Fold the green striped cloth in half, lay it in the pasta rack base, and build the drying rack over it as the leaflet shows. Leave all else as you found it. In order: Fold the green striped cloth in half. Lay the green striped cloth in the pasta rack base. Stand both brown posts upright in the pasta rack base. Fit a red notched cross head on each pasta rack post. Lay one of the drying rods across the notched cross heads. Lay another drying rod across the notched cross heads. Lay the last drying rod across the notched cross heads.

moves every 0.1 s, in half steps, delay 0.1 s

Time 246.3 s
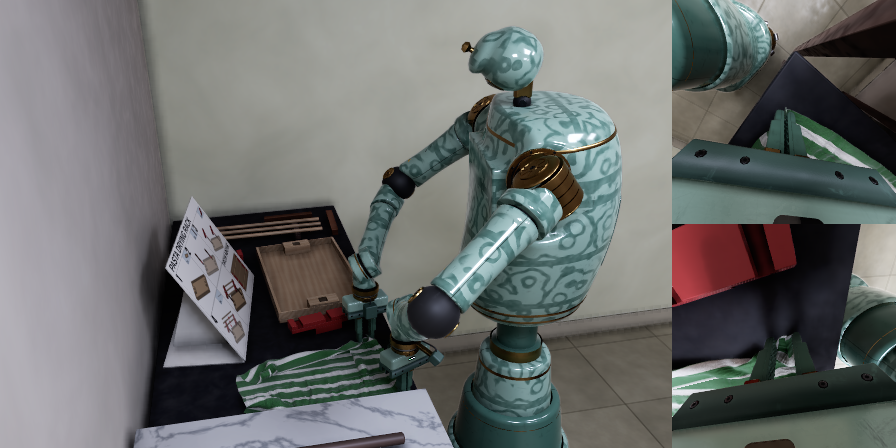C525 R511754618498600499594502534020e538667678 L532754559499600499418499443003e538660499

R502504502502500498490
R502504502500500500493
R502504502500500500494
hold
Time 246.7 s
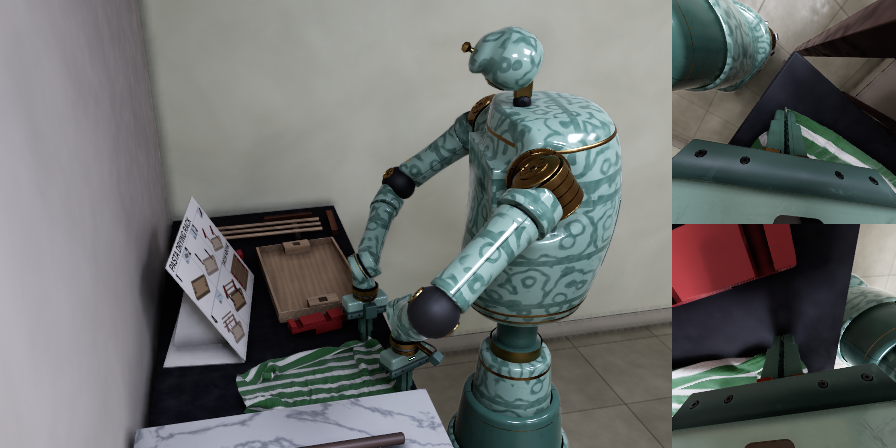C525 R511754618499600499594501534003e538667678 L532754559499600499418499443003e538660499

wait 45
R502494502 L502494500
R502482502 L502482500
R500460500 L500460500
R500440500 L500442500
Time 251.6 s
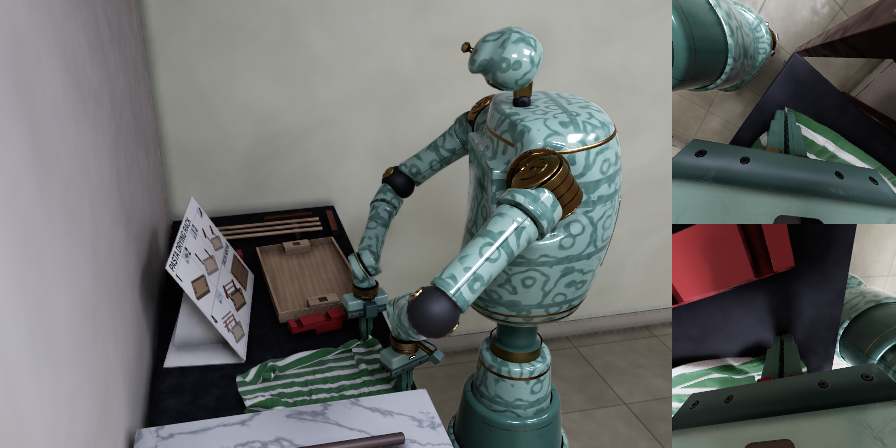C525 R511751618499600500594501534003e537665679 L532751559499600499418499443003e538658498

R500428500 L502428500
R500422500 L502422500
R500426500 L500426500
R500432500 L500432500
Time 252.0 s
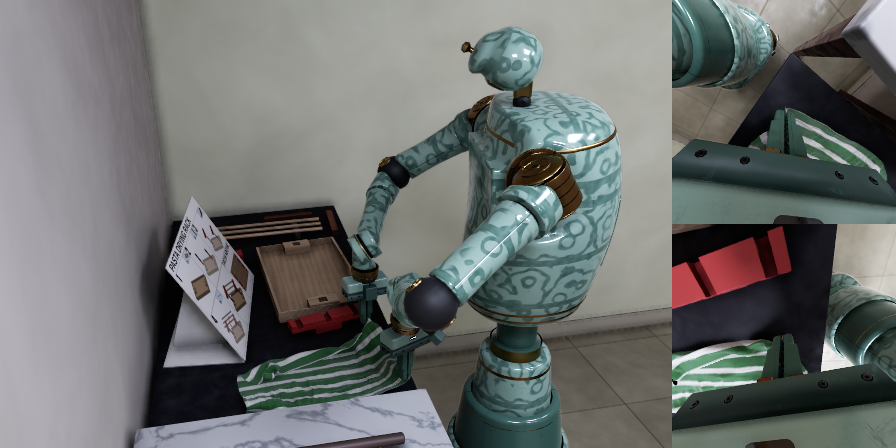C525 R511736618499600500594501534003e534658684 L532736559499600500418499443003e536650494

R500450500 L500450500
R502470500 L500470500
R502486500 L502486500
hold
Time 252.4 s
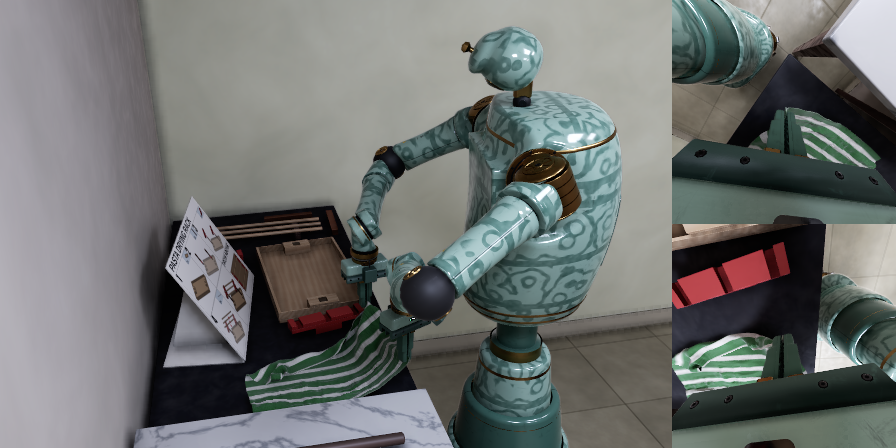C525 R511727618499600500594501534003e532654685 L532727559499600499418499443003e534646492

hold
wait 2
B499500501
B495497511
B488492528
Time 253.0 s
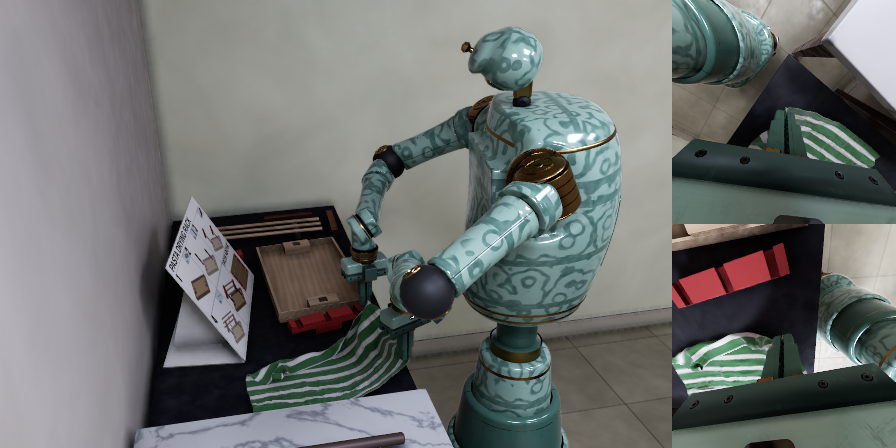C525 R511727618499600500594501534003e532654685 L532727559499600499418499443003e535646492

B481488543
B480487546
B484489537
B492494519
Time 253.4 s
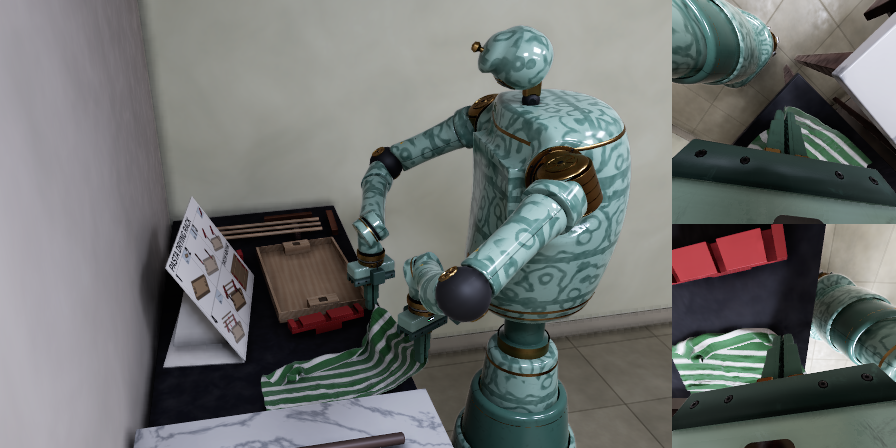C525 R516726613499600500590501544003e530654682 L543727556499600499424499435003e552646490

L494502500
hold
hold
hold
